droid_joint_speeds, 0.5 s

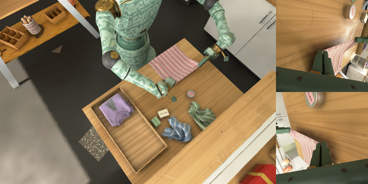R joints 109 33 -118 69 -44 61 -22, 630 -127 55, -3 70 -71, 17 -70 -70, 2. L joints 83 33 -70 69 -94 82 -10, 633 113 52, -2 -70 -72, -18 -70 69, 2. Torso joints 180. Base. Camera 815 -543 1011, -28 20 -94, 61 79 -1

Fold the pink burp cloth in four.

[-0.07, -0.14, 0.03, -0.33, 0.00, 0.22, -0.14, 1.00, 0.08, -0.15, -0.03, -0.34, 0.03, 0.12, -0.18, 0.99, 0.000, 0.000, 0.000, 0.000]
